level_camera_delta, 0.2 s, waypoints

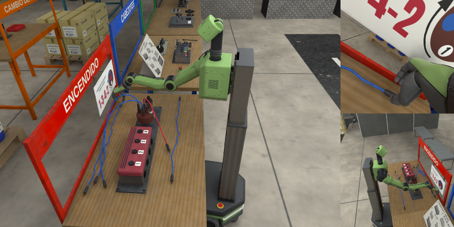R -412 1087 1667, -4 100 3, -99 -4 16, 33, tips 15 23 124, 21 70 125, 4 71 125, -12 71 122. Base. Camera 1149, -2 59 81, 100 3 0

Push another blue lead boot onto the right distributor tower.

R497502498500499499500t500500500m499501500r500500500 B500500500
